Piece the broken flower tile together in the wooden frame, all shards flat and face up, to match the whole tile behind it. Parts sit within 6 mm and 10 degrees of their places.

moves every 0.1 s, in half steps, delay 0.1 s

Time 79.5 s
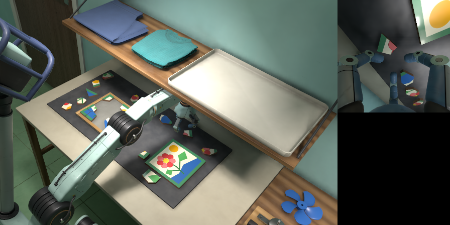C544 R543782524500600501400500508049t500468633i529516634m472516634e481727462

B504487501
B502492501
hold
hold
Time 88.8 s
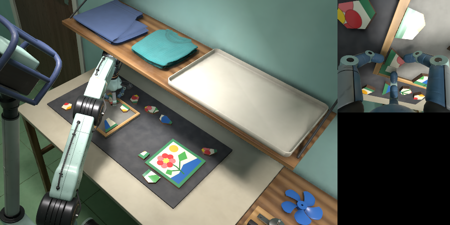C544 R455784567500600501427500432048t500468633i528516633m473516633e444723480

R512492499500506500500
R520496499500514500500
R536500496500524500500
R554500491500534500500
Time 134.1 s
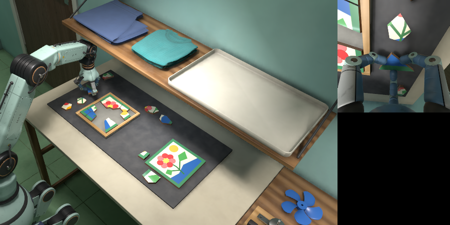C544 R425782580500600501453499588030t500475632i520511633m481511632e387698504

R515500463498562501500t500507497i488494492m509494494
R517500456500572500500
R516500452500580500500
R516498454500580500500
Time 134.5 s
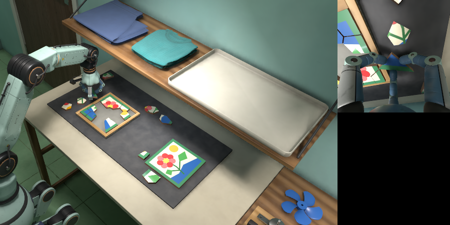C544 R429782571500600501501499600030t500475632i520510633m480510632e387695499

R518500452498582501500
R520500451498584501500
R518500452500584500500
R518500452500584500500
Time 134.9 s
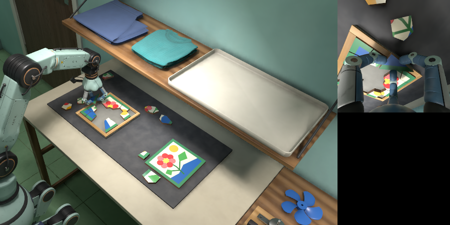C544 R432782561500600501560499580030t500475632i520510633m480510632e386691493

R518500452498582499500
R518500452498584501500
R516498452500582500500
R518500452500584500500
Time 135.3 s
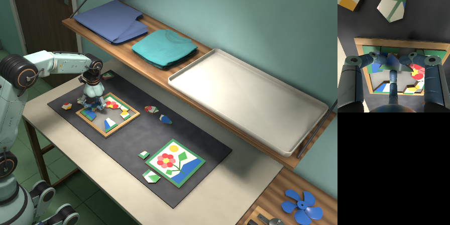C544 R436783550500600501595500530030t500475633i520510633m480510632e385688488

R518500452498584501500
R518500452498582501500
R518500452498584499500
R518500452498584499500
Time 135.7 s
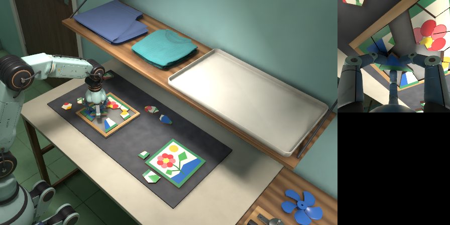C544 R440783539500600501595500468030t500475632i520510633m480510632e384686483

R517500456500580500500
R515500458500574500500
R515500463498564501500
R510500470498552501500
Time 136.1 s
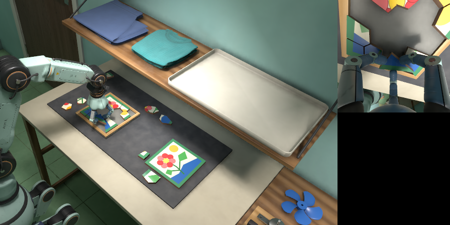C544 R444783530500600501561501421030t500475632i520510633m480510632e382684480

R505500482499534498500
R503498489499518498500
hold
hold
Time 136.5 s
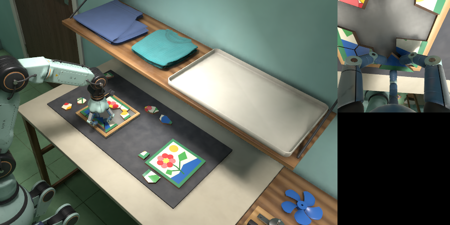C544 R445782526500600501542500409030t500475632i520510633m480510632e382683478

R500502500500500500500
hold
R500500500
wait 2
R501506498
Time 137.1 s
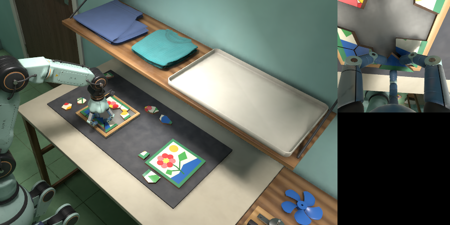C544 R445783526500600501542500409030t500475632i520510633m480510632e382683478

R505512496500498500500
R503514497
R501512498
R501508498
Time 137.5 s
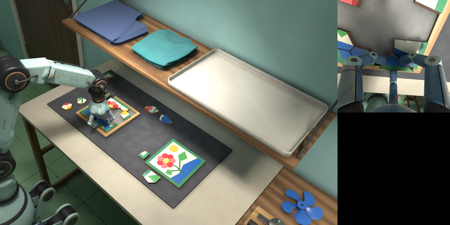C544 R446785525500600501542500409030t500475632i520510633m480510632e382684479

R505504495
R505502495
R505500495t500508496i489494492m509495495
hold
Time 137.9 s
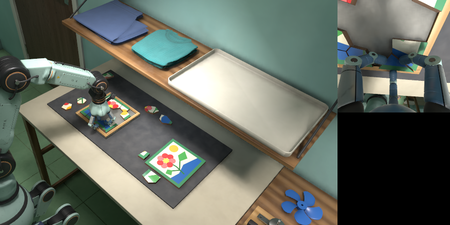C544 R446786524500600501542500409030t500475633i520510633m480510632e383684479

hold
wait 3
Rt500504498i494497497m505497498
Rt500501500i499500500m501500500
Rt500498500i502501500m498501500
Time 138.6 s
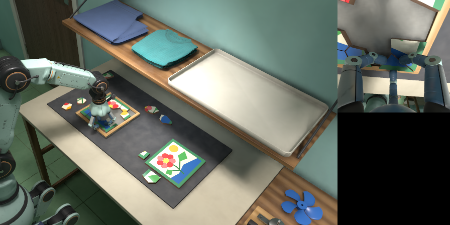C544 R447786524500600501542500409030t500475633i520510632m480510632e383684479

R500498500t500495500i504502500m496502500
R500494500t500490501i509506500m492505500
R500490500t500494500m493505500
R499486502t500497500i505504500
